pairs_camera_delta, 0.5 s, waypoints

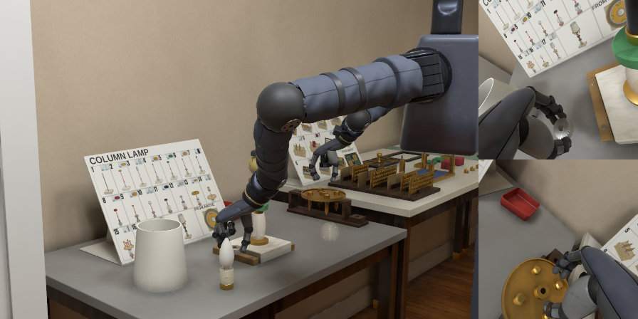R 276 57 1996, 0 98 19, -80 -11 59, 44, tips 15 17 125, 24 76 126, 6 76 125, -10 41 66, -21 39 59. L -13 217 1536, 0 98 18, 93 6 -36, 25, tips 15 -24 124, 24 -64 126, 6 -64 126, -10 -43 56, -22 -42 51. Base. Camera 560, 0 -98 -19

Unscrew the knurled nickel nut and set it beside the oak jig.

R: position x=+0 y=+0 z=+1 grip=+1 thumb thumb_x=+0 thumb_y=+0 thumb_z=+0 index index_x=+0 index_y=+0 index_z=+0 middle middle_x=+0 middle_y=+0 middle_z=+0 ring ring_x=+0 ring_y=+0 ring_z=+1 little little_x=+0 little_y=+0 little_z=-1 | L: position x=+0 y=+45 z=+9 rotation rx=+0.1 ry=-0.1 rz=+0.1 grip=-1 thumb thumb_x=+0 thumb_y=+1 thumb_z=+0 index index_x=+0 index_y=-1 index_z=+0 middle middle_x=+0 middle_y=-1 middle_z=+0 ring ring_x=+0 ring_y=+0 ring_z=+0 little little_x=+1 little_y=+0 little_z=+0 | base forward=+0 left=+0 turn_left=+0.0
